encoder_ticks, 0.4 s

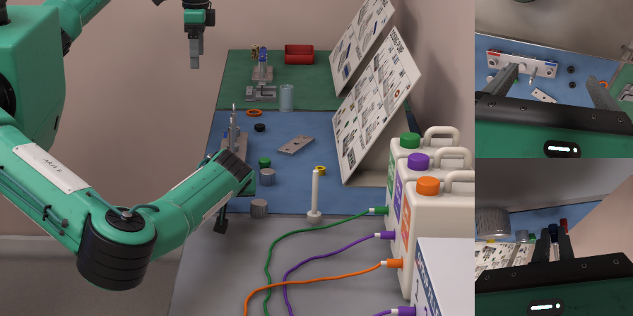R joints 70 40 -88 109 -75 38 -42, 505 19 37, -7 81 -58, -100 -9 -1, 14. L joints 132 74 -112 126 110 -98 51, 419 359 234, 0 0 -100, 0 100 0, 110. Torso joints 644. Base. Camera 589 -1461 760, -4 92 -40, 100 4 0
2849,2500,1052,3293,1197,2484,1567,14,3552,2891,768,3478,3295,929,2626,110,644,0,0,2048

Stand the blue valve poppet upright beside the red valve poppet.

2828,2498,1055,3280,1204,2478,1537,0,3552,2891,768,3478,3295,929,2626,110,644,0,0,2048
